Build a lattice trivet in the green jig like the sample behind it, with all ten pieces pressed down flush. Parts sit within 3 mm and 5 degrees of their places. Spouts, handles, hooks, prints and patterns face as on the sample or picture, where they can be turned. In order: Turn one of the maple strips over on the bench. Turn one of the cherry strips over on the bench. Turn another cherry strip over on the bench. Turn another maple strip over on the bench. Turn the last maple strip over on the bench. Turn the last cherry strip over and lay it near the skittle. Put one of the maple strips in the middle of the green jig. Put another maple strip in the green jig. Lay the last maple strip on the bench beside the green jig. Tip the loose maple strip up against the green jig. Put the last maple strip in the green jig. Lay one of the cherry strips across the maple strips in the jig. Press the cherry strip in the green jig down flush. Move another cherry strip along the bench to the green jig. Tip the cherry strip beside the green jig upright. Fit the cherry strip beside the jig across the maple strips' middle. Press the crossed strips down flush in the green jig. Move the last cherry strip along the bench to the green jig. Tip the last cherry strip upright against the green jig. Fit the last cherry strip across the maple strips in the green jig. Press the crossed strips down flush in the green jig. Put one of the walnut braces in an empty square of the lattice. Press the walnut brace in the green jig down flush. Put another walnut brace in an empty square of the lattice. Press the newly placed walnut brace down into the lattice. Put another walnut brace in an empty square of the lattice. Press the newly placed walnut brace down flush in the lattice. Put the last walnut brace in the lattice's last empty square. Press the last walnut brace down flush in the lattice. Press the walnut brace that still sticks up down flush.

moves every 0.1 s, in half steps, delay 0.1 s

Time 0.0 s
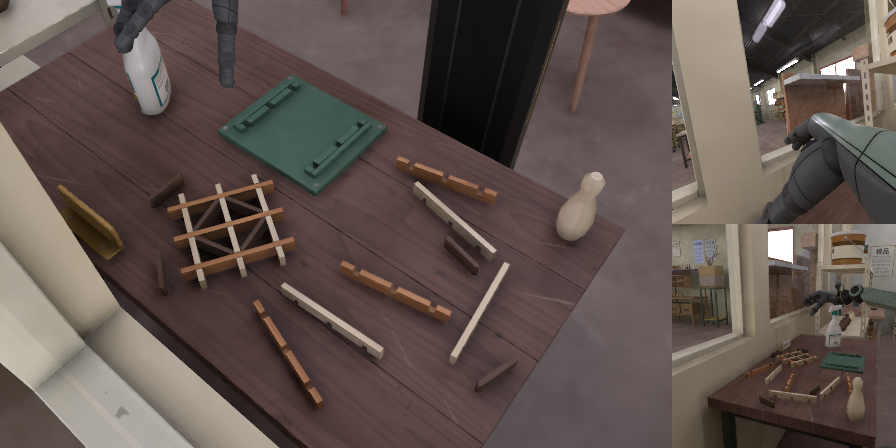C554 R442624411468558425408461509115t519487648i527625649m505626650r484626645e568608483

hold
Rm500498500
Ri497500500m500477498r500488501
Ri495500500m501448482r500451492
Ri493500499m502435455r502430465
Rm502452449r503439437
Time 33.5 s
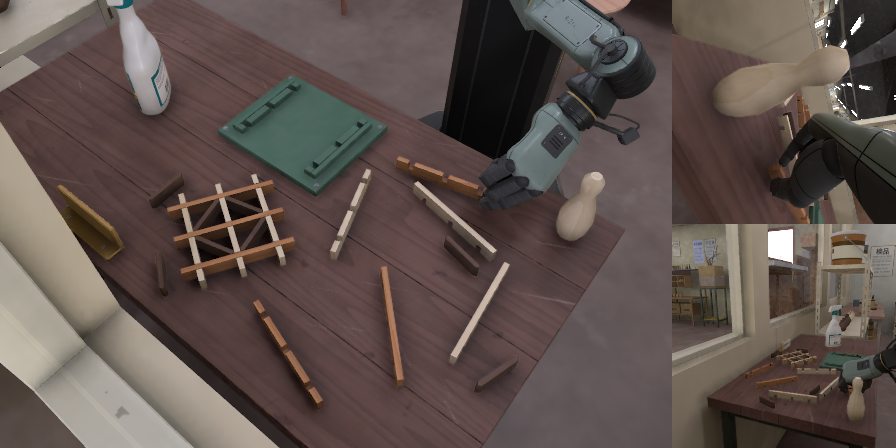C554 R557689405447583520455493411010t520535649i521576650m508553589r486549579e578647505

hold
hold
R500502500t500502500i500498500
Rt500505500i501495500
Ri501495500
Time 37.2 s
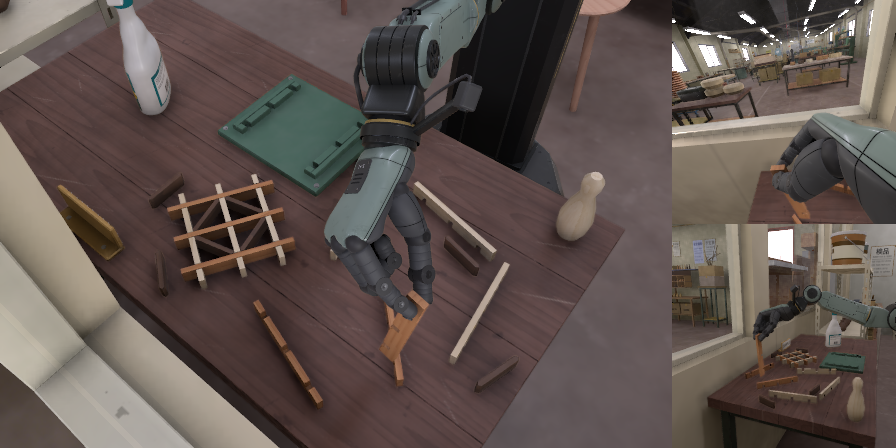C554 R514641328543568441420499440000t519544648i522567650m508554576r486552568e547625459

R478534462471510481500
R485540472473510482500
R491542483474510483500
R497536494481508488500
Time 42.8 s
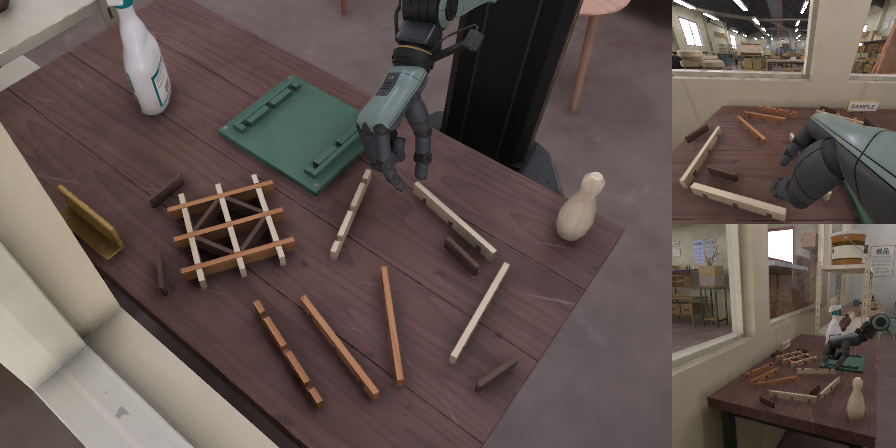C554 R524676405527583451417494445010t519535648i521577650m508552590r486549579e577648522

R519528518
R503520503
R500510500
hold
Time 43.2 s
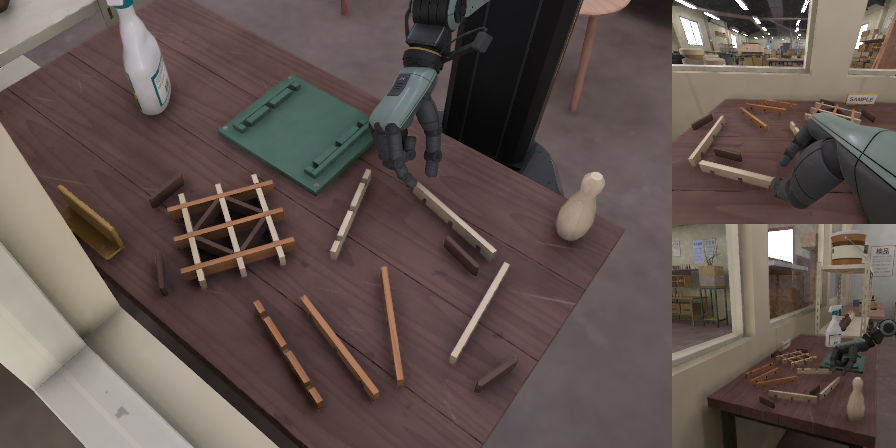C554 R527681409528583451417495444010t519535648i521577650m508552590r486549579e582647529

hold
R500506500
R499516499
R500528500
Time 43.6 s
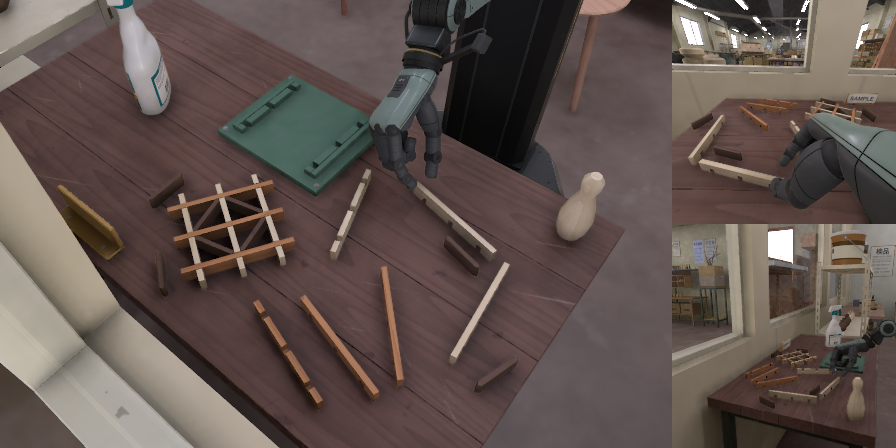C554 R527682409528583451417495444010t519535648i521577650m508552590r486549579e582647529

R500536500
R500532500
R500520500
R500510500
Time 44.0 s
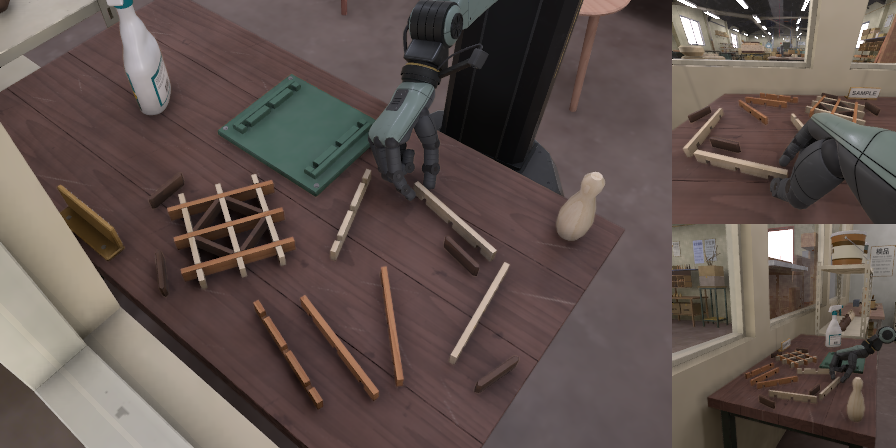C554 R527689409528583451417495444010t519535648i521577650m508552590r486549579e582647529

hold
hold
R500502500t500502500i500498500
Rt500504500i501496500
hold
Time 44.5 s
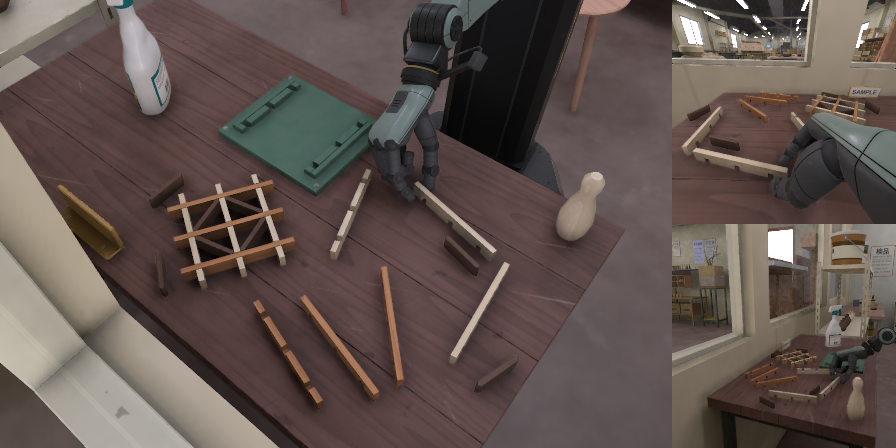C554 R527690409528583451417495444009t520536648i521576650m508552590r486549579e582647529

R500502500i500496500
Rt499503500i500497500
Rt499503500i500497500
Rt499503500i500496500
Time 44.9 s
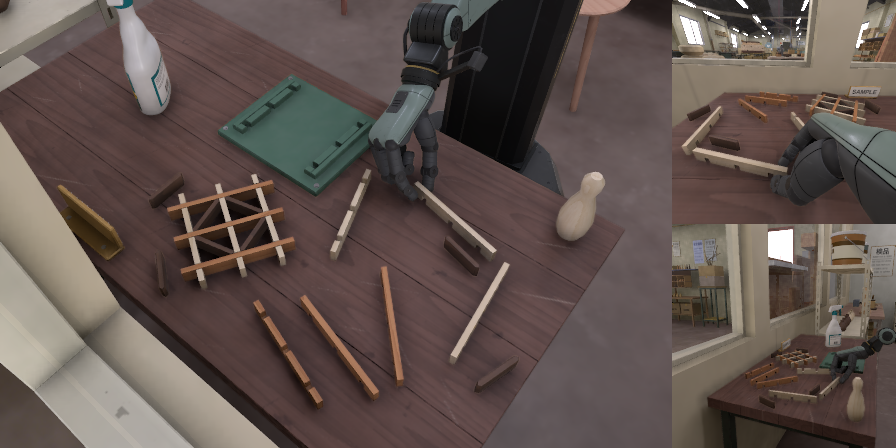C554 R527690409528583451417495444003t521540648i521571650m508552590r486549579e582647529

Rt499504500
Rt499504500i501496500
Rt499504500i501496500
Rt499501500i500499500
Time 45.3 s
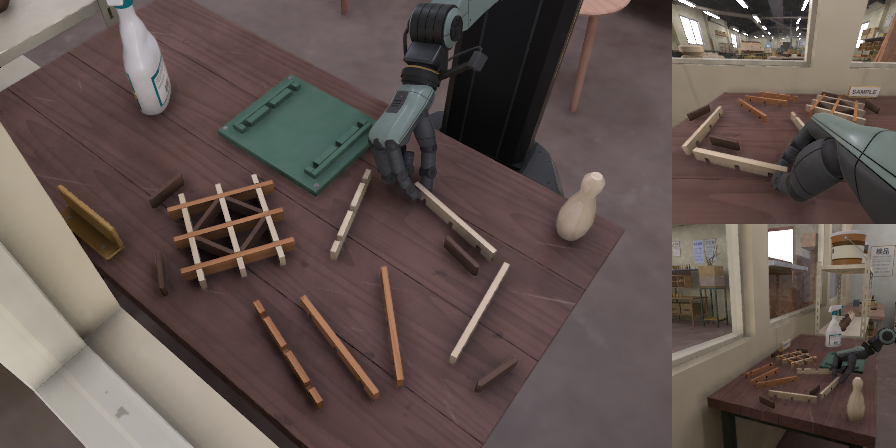C554 R527690409528583451417495444000t521542649i522568650m508552590r486549579e582647529

Rt499505498i500496498m500500499r501500499
Rt500508497i501492497m500499496r501500496
Rt500510497i502491497
R500500500500498500500t499506498i501494498m500500496r500500496
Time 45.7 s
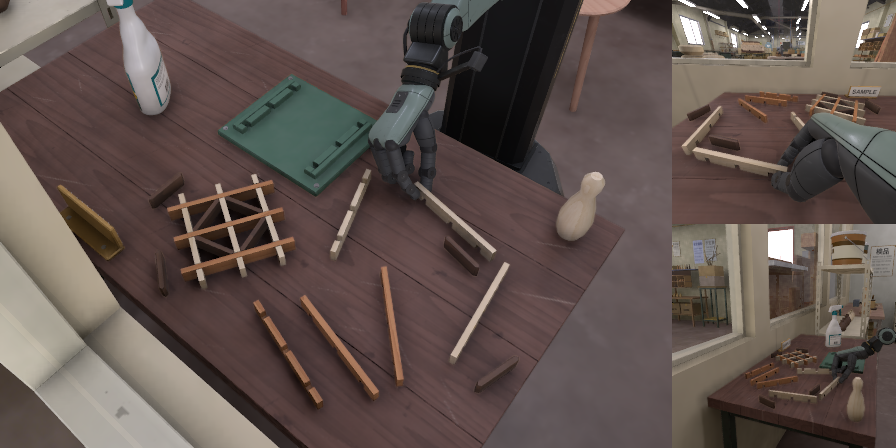C554 R527690409528583451417495444000t521544648i522567650m508552587r487549577e582647529

R500494500503494503500t499503499i500497499m500500496r500500497
R500484497507490504500m500500496r500500497
R499470496510484507500m500500496r500501497
R499460496514476511500t500504499m500501498
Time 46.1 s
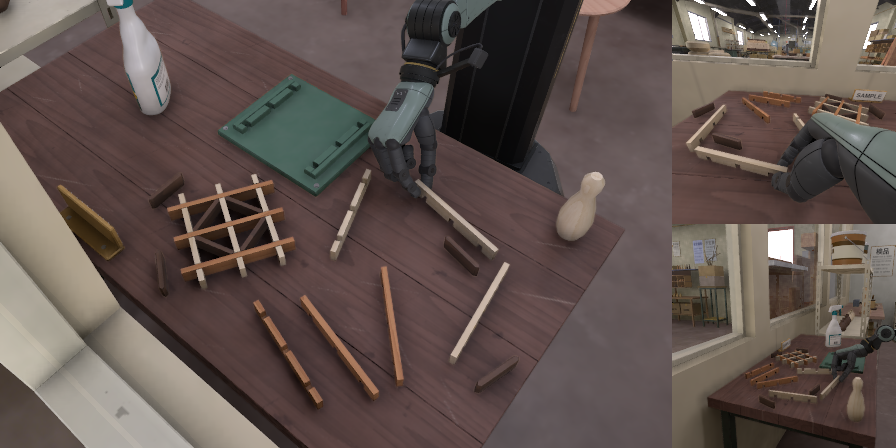C554 R528688409529585456421495439000t520543648i522567650m508552582r487549573e581647528

R500456494514472514500
R501456493516470515500t500505499
R501456490516470515500t500506499i501495499m500500499
R500456489514470517500t500507498i501494498m500500498r500501499
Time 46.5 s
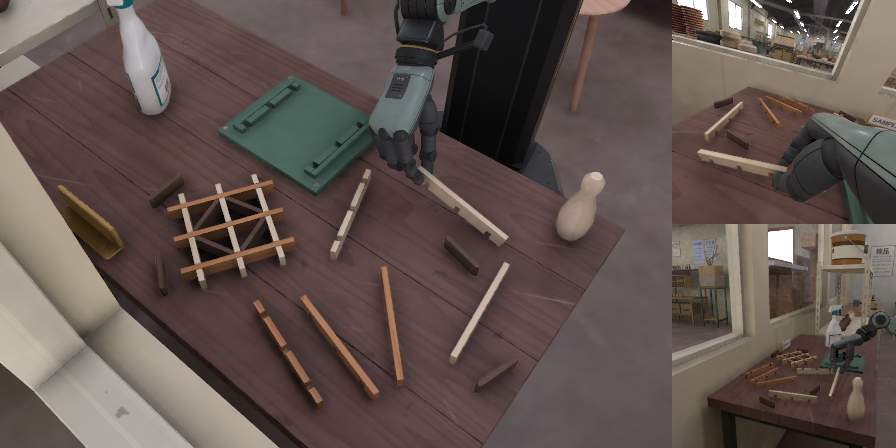C554 R527678409526592472436495423000t520543649i522567650m508553581r487550571e577648521

R501460487513470518500t500507498i501493498m500500497r499501498
R503462489512470520500t500506498i501494498m500501497r499501497
R503464489510470518500t500503499i500497499m500501499r500500499
R503464486510470518500m500500501r500500501
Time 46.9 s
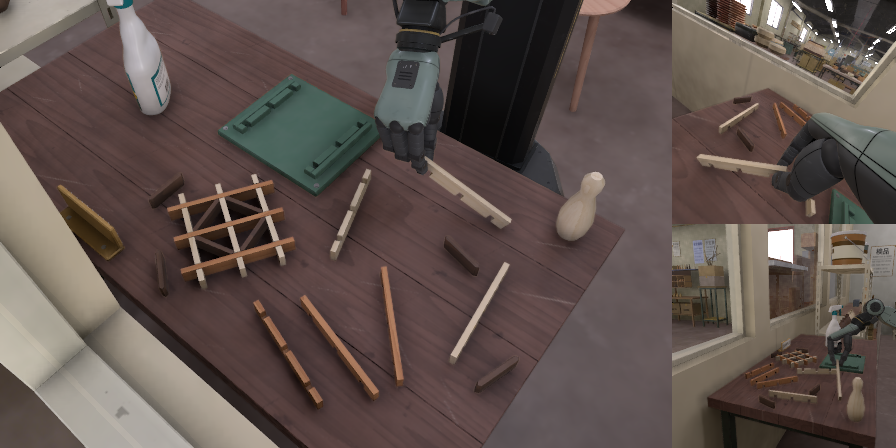C554 R527670407517598486456495410000t520544649i522567650m508553578r486551569e571648512

R504466484509470520500
R504470484506470520500m500499502
R503472486505470521500r500499501
R503472486505470521500
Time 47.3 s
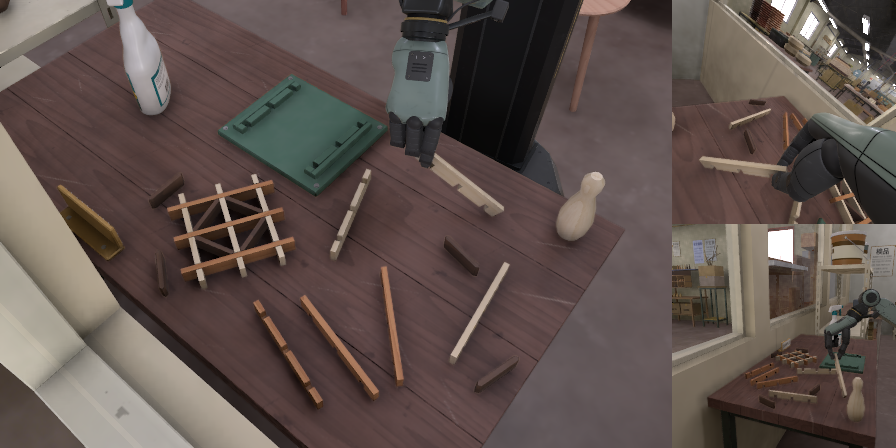C554 R528663404504600494479495402000t520543649i522568650m508553580r486551570e567647505

R504476484503472520500t501504499m500500501
R504476484502472521500
R504476484500470523500
R504476484499470521500
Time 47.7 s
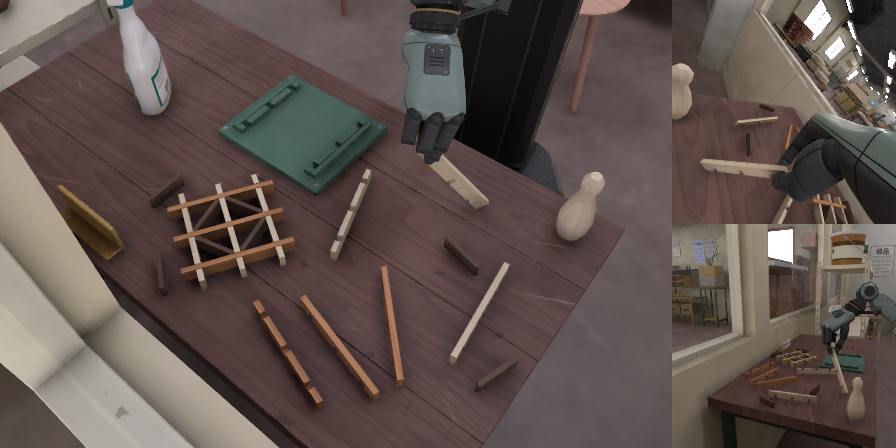C554 R528657401488599495502495400000t520543649i522568650m508553581r486550571e564646499

R504480487497470520500
R503480486496470521500t501505499i501495499
R503482486493472521500t501506498i501494498m500500499
R503484486493472521500t501505499i501495499r500501499
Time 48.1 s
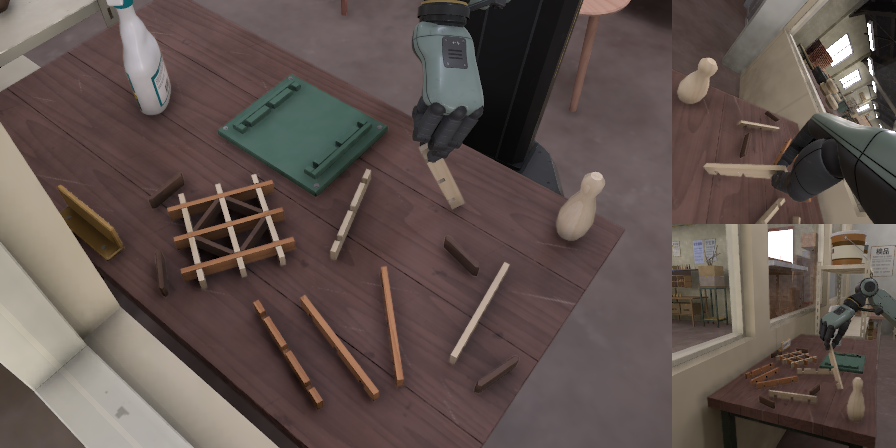C554 R528652397473596488526495403000t521543649i522568650m508553581r486550571e563645496

R503486486492470520500t501506498i501494498m500501498
R503484486490470519500t500505499i500496499
R501488490490472519500t501506498i501495498
R501490490489472520500t501507498i501494498m500500499r500500499
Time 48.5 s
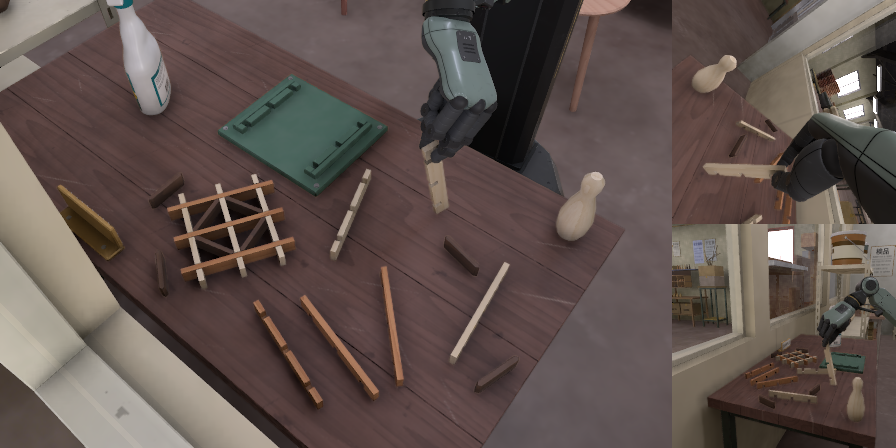C554 R528649393463589474547495412000t521543649i522567650m508554579r486551570e563645496

R500490489488470519500t501508497i501493497m500500498r500501498
R500492489486470517500t501506498
R501494490485470516500t501507498m500500498
R500496492485470516500t501508498i501492498r500500499
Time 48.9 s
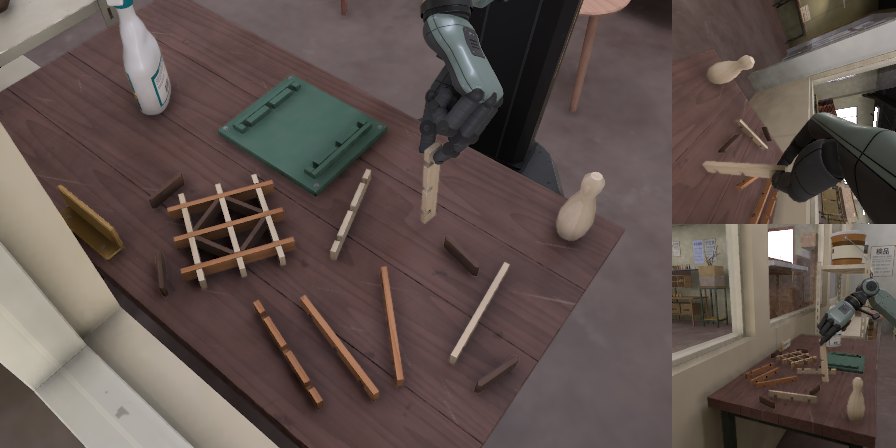C554 R528646390458580457567495426000t521544648i522567650m508554577r486552568e564645498

R498498493483472514500t501509497
R498502493482472513500
R498504493482470513500t500508498
R497506494482470513500t500506499i501493498
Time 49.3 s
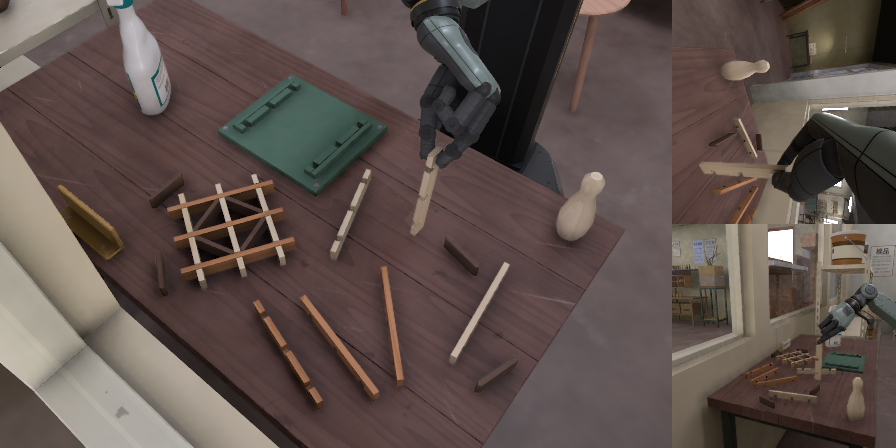C554 R528646388462568438582494444000t521544648i522567650m509554576r486552568e564646501

R497510494482470510500t500507498i501492497
R496512496480470509500t501509498i501491497
R496512496480470509500t501506498i501494498
R496514499479472507500t501504499i501497499m500500501r500500501
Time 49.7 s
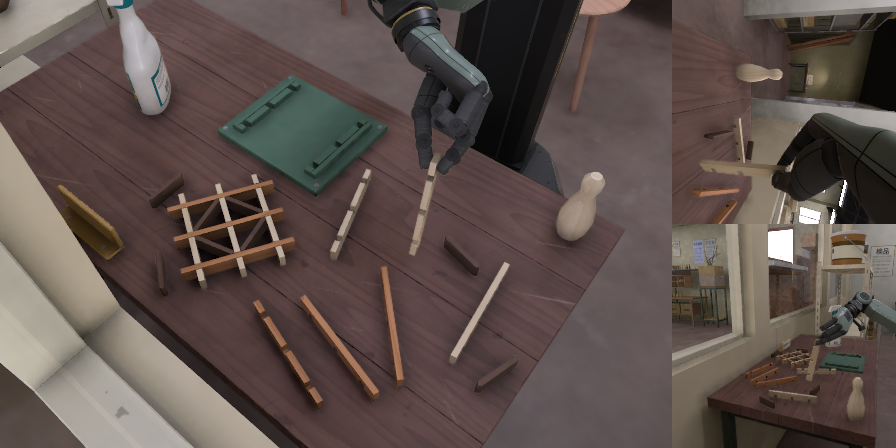C554 R528647386474555421593494465000t521544649i522567650m509554576r486552568e562646502

R496516499480472506500m500500503r500499502
R496516499482474504500r500499503
R497512500486480503500m500499503r500499503
R499508501490488502500
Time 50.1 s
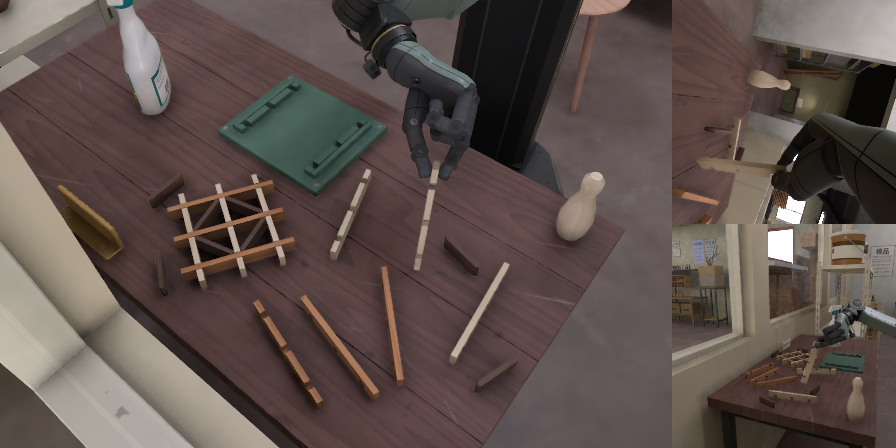C554 R528650385489542410599494485000t521544649i522568650m509554579r486551570e559645501

R500502500
hold
hold
R500502506
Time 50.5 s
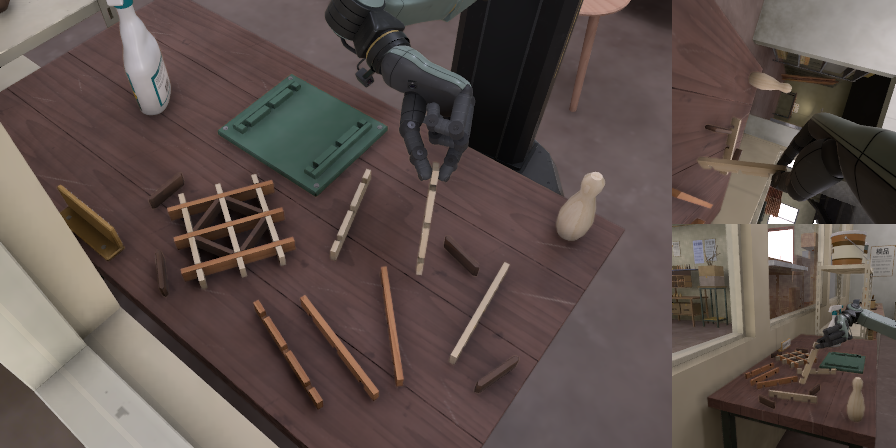C554 R528651385492539408599495489000t521544649i522568650m509553580r486550571e558645500

R503504514t500503499i500496499m500500501r500499501
R506506528m500500502
R508510541
R508514555503498500500r500500501
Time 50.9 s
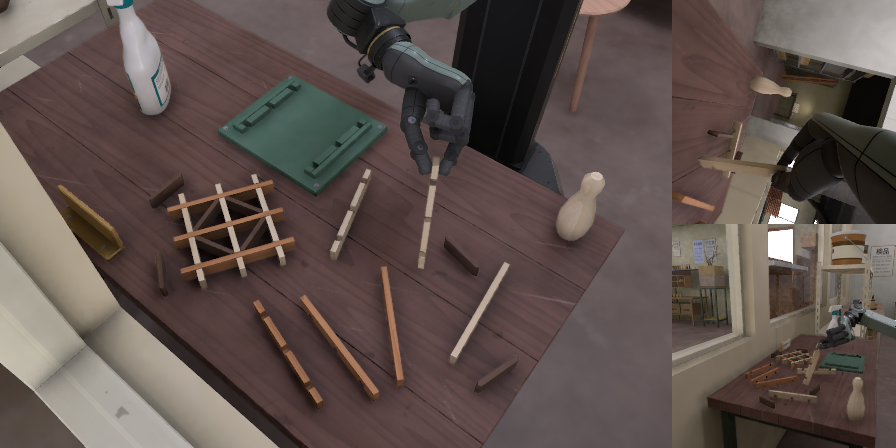C554 R529652390492539408599495489000t521543649i522568650m509553581r486549572e560646502

R511516564507498498500
R511520569516500498500
R512524571523500497500
R512530568527500495500
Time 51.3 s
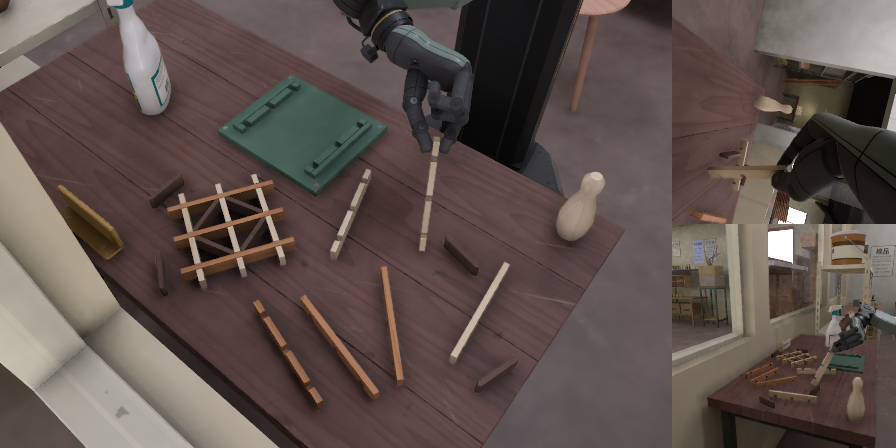C554 R531656404493546412599495489000t521543649i522568650m509553582r486550573e566647510

R511538564530500495500
R511546558530500495500
R509552554530500495500
R508558547530500495500
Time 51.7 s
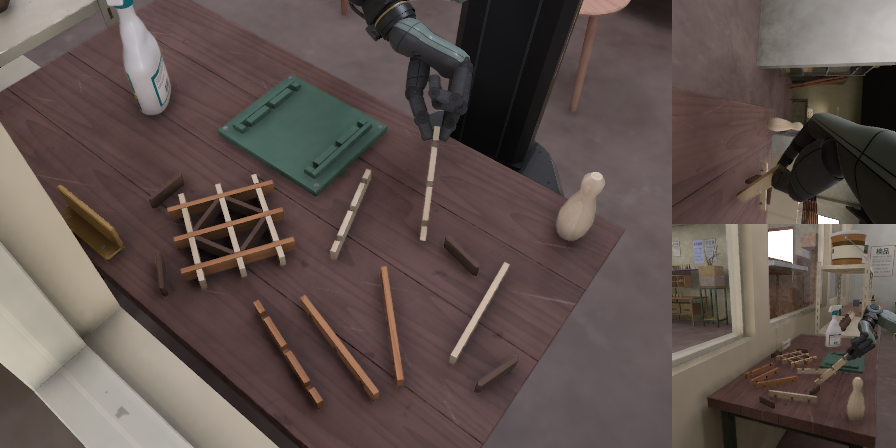C554 R533666418495564423599494488000t521543649i522568650m509553582r486550573e570648514

R506562540530500495500
R506566531528500494500
R505564524525500494500
R503554517520500497500
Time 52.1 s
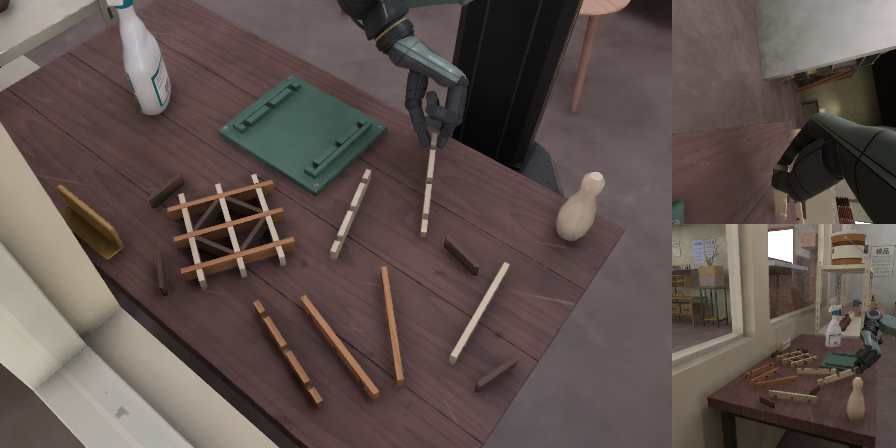C554 R535680427497578438599492486000t521543649i522568650m509553582r486550573e572648515

R502542510513500498500
R502530507507500498500
R501518504
R501508501
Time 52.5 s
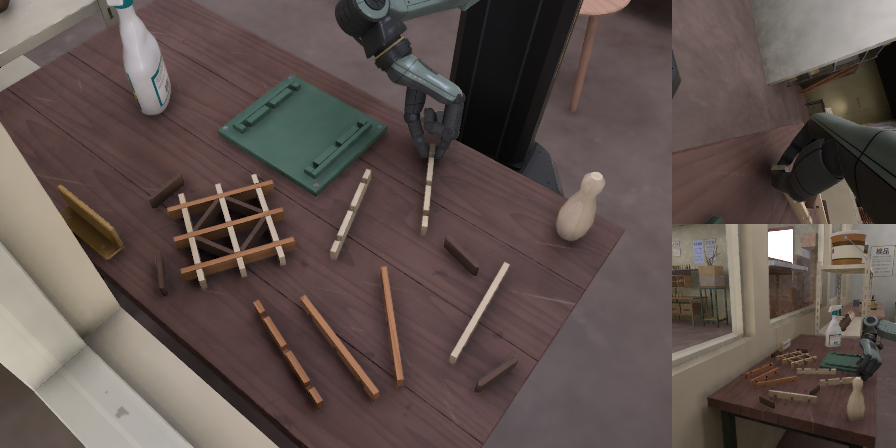C554 R535689430499583445599492486000t521543649i522568650m509553582r486550573e571648515

hold
R500502500
hold
Rt501502500i500497499
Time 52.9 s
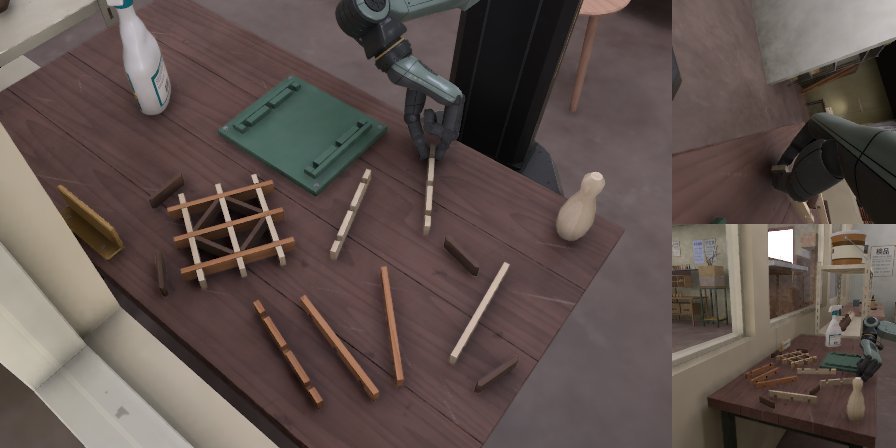C554 R535690430499583445599492485000t520544648i522568650m509553582r486550573e572648515

Rt500501500i500499500
R500500500t500499500i500501500
hold
Rt500498500i500501500
